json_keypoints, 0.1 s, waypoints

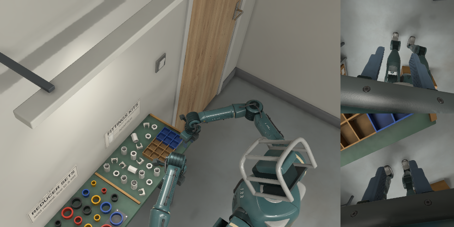R 522 -174 112, 0 -1 -100, -11 -99 1, 41. L 376 181 330, 0 0 -100, 0 -100 0, 44. Base. Camera 11 831 1764, 34 -52 -78, -78 -62 8
{"right": {"points": [522.9, -173.8, 232.4, 525.6, -144.1, 112.2, 519.0, -204.8, 112.6]}, "left": {"points": [375.4, 180.8, 450.4, 375.6, 148.6, 330.5, 375.5, 212.9, 330.4]}, "base": [0.0, 0.0, 0.000]}

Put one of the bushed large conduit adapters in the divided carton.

{"right": {"points": [529.3, -173.3, 226.4, 532.4, -143.5, 106.2, 526.6, -204.2, 106.5]}, "left": {"points": [375.5, 180.9, 450.5, 375.6, 148.6, 330.6, 375.5, 213.0, 330.5]}}
